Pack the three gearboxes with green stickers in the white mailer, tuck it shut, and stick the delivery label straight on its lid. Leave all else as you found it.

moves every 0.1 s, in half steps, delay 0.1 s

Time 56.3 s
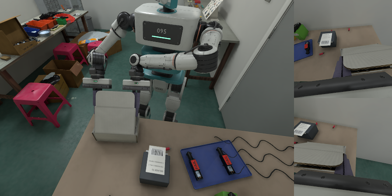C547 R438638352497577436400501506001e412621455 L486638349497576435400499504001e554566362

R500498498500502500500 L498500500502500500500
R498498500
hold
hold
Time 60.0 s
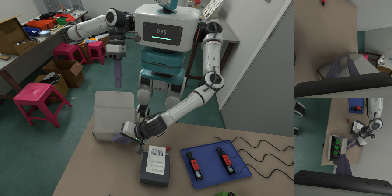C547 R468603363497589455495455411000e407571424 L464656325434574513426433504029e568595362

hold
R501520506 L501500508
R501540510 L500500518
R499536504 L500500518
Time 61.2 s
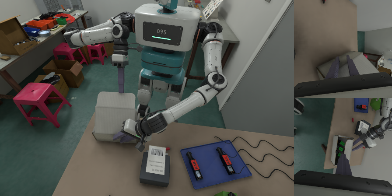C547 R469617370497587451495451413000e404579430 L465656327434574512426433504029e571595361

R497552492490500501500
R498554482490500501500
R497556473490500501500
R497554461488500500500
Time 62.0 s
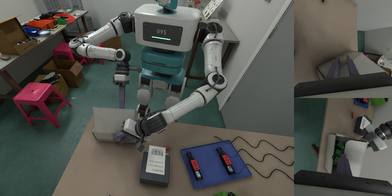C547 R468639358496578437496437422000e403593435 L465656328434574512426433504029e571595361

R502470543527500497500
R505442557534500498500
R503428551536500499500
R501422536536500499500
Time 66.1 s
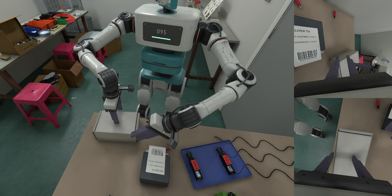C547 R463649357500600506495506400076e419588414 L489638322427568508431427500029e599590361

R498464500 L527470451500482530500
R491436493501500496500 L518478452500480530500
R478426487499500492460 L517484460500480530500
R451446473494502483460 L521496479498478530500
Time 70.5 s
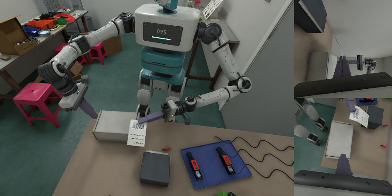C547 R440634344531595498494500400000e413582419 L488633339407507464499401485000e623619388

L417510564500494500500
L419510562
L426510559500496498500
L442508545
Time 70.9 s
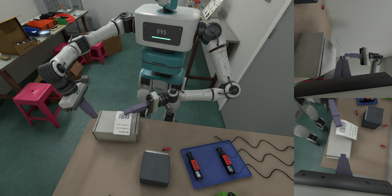C547 R440634344531595498494500400000e413582419 L470635352408507460499401485000e609623382

L460506531500498500500
L480502516
L493502505
hold
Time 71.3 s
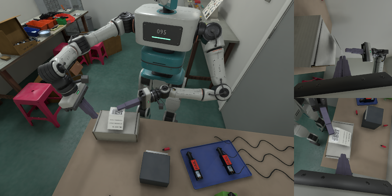C547 R440634344531595498494500400000e413582419 L463636358409507459499401485000e599627383

L500500500
hold
hold
R515506496 L498512502
R531510492 L495524505502500500500
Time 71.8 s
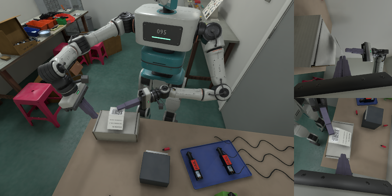C547 R440634344531595498494500400000e413582419 L463636358409507459499401485000e599627383

R548514488 L497528506506500499500
R560518486 L499528504512500500500e497498504
R569522485 L500526502514500500500e500496502
R571522483 L500522502512500500500
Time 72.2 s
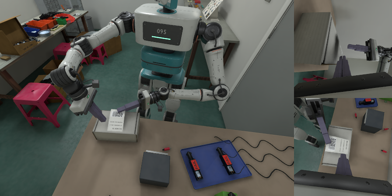C547 R451637341531595498494500400000e416584416 L462642359409510459499402479000e598629385

R565524484 L500514500508500499500
R552526487 L500504500
R531528492
R510528497
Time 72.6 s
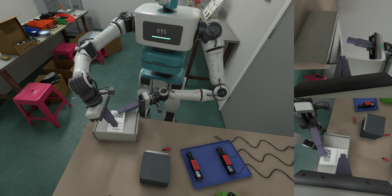C547 R464643338531595498494500400000e422586412 L462644360409512460499403474000e598629385

R500526500
R498522500
R500518500
R500514500 L500500500500500500512
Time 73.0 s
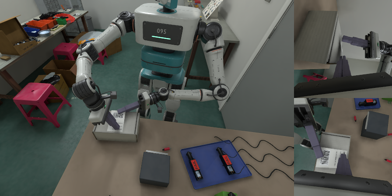C547 R464648338531595498494500400000e423589412 L462644360409512460499403474000e598629385

hold
hold
hold
L502500502
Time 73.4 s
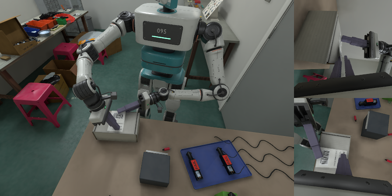C547 R465649338531595498494500400000e423589412 L462644360409512460499403474012e598629385

L502500518
L507496539
L529486544
R500506502500500500527 L552474533500500500538
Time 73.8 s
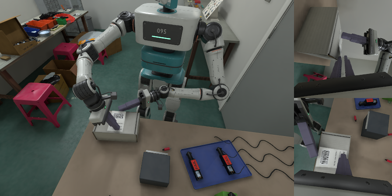C547 R465649338531595498494500400000e423589412 L463644365409512460499403474012e599630386

R499494508 L570466519
R501482522 L579460510
R503480551 L584458505
R504492575 L584456503e584446507
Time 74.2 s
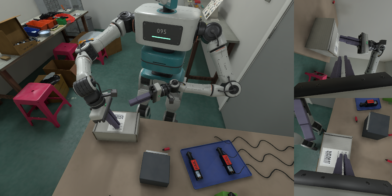C547 R465646341531595498494499400017e421589413 L479636369409512460498403474012e613625387

R502508561 L580458502
R502518533 L574462502
R500520512 L558472502
R500516502 L538480501
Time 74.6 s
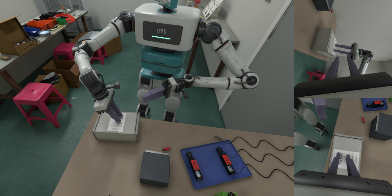C547 R465648352531595497494499400027e413592422 L497627370409512460498403474044e631613390

L518490500
R498504500
R496482499
R490456501502500500533
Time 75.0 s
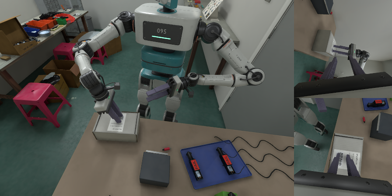C547 R465649353531595498494500400027e413593422 L500626370409512460499403474050e636609393

R461440505
R428438511
R411444515
R413450515
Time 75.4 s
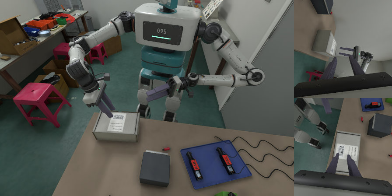C547 R454636354531595498494500400044e410587424 L500626370409512460499403474050e636609393

R432462513
R450472510
R473486505
hold
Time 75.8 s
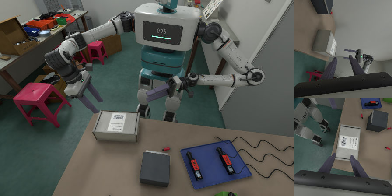C547 R441629357531595498494500400060e405583429 L500626370409512460499403474050e636609393

hold
hold
hold
hold
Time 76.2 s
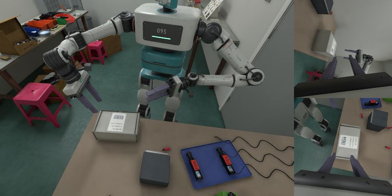C547 R440629357531595498494500400060e405582429 L500626370409512460499403474050e636609393

hold
hold
hold
hold
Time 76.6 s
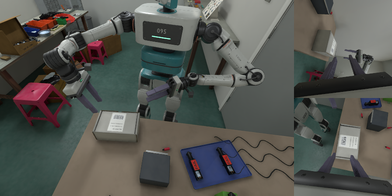C547 R440629357531595498494500400060e405582429 L500626370409512460499403474050e636609393

hold
hold
hold
hold
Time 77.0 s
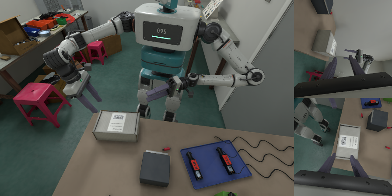C547 R440629357531595498494500400060e405582429 L500626370409512460499403474050e636609393

done
